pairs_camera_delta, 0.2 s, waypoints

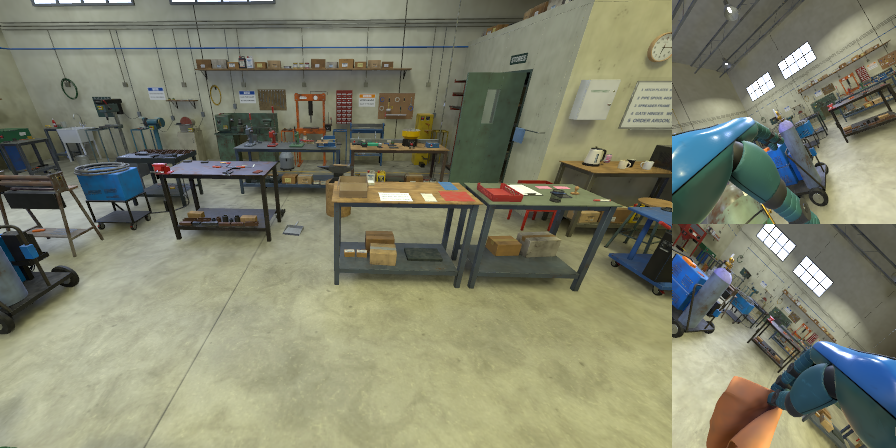R -1552 318 559, -2 65 76, -3 -76 65, 0, tips 19 38 125, 22 53 126, 8 48 124. L -2152 357 653, 6 42 91, 38 83 -41, 96, tips 15 12 123, 21 -106 124, 4 -106 125. Base. Camera 988, 0 -90 -43

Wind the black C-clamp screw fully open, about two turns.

R: position x=+0 y=+0 z=+0 thumb thumb_x=+0 thumb_y=+35 thumb_z=-18 index index_x=-4 index_y=-25 index_z=-13 middle middle_x=-2 middle_y=-9 middle_z=-5 | L: position x=+0 y=+0 z=+0 rotation rx=+0.1 ry=+0.0 rz=+0.0 | base forward=+26 left=+0 turn_left=-0.1
